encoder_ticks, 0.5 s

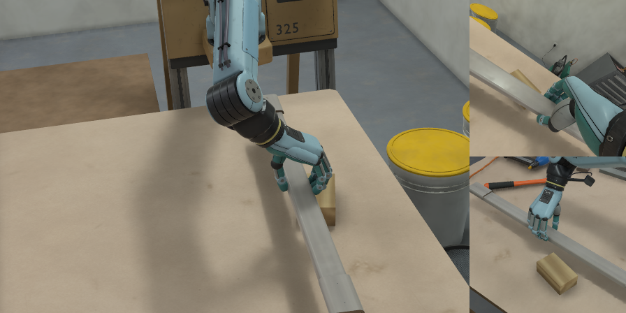R joints 7 52 -7 65 42 80 -114, 904 -68 118, -8 1 -100, 0 100 1, 36, tips 16 20 124, 20 71 125, 3 71 125, -13 70 121, -28 67 109. Torso joints 572. Camera 2052 -356 906, -84 13 -52, 18 98 -6
2123,2644,1971,2788,2528,2953,753,36,16,20,124,20,71,125,3,71,125,-13,70,121,-28,67,109,572

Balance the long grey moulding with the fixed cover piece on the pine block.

2080,2555,1985,3028,2557,2816,683,22,15,52,114,20,53,120,4,61,122,-12,66,120,-28,67,109,571
